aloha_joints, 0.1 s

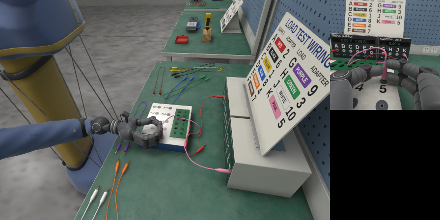R joints -3 55 -64 113 74 -13 123, 588 -409 878, 99 -15 -1, -15 -99 0, 3, tips 0 -14 159, 15 10 160, -15 12 161. Torso joints 844. Base. Camera 639 -906 1416, -5 76 -65, 100 2 -5
[-0.059, 0.965, -1.109, 1.972, 1.299, -0.219, 2.140, 0.02, 0.000, -0.014, 0.159, 0.015, 0.010, 0.160, -0.015, 0.012, 0.161, 0.844, 0.000, 0.000, 0.000]

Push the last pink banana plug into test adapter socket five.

[-0.087, 0.952, -1.071, 1.960, 1.275, -0.206, 2.142, 0.00, 0.000, -0.002, 0.152, 0.015, 0.001, 0.155, -0.015, 0.001, 0.154, 0.843, 0.000, 0.000, -0.001]
